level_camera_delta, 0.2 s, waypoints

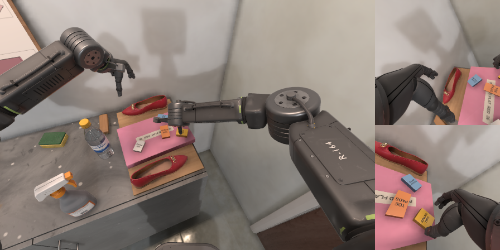R -22 566 447, 0 100 0, 16 0 99, 53, tips 13 7 105, 20 72 106, 6 72 105, -8 34 55, -18 33 50. L -214 380 484, 0 100 0, -19 0 -98, 81, tips 13 10 103, 20 -89 104, 5 -90 106, -8 -34 56, -18 -32 50. Base. Head 2 51. Camera 1467, 0 78 62, 100 0 0

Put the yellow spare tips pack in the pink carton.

R500502500500500500500t500500500i500500500m500500500r500500500l501500499 L500500500500500500499t500500500i500500501m500500500r500500500l500500500 B500500500 E500500
